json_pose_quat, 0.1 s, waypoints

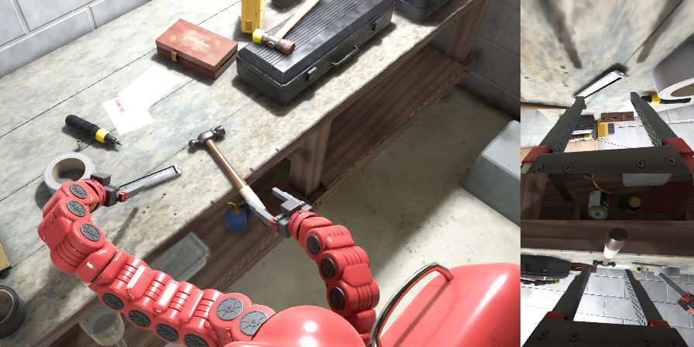R 526 398 60, 46 77 -45, -86 51 0, 58. L 436 734 50, 74 7 -67, -9 100 0, 80. Camera -78 172 1045, 55 22 -81, 40 -92 2
{"right": {"position": [0.526, 0.398, 0.060], "rotation": [0.457, -0.419, 0.740, 0.260], "gripper": 0.058}, "left": {"position": [0.436, 0.734, 0.050], "rotation": [0.405, -0.043, 0.913, 0.020], "gripper": 0.080}}

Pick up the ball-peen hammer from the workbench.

{"right": {"position": [0.528, 0.402, 0.057], "rotation": [0.493, -0.403, 0.719, 0.277]}, "left": {"position": [0.443, 0.737, 0.035], "rotation": [0.405, -0.045, 0.913, 0.020]}}
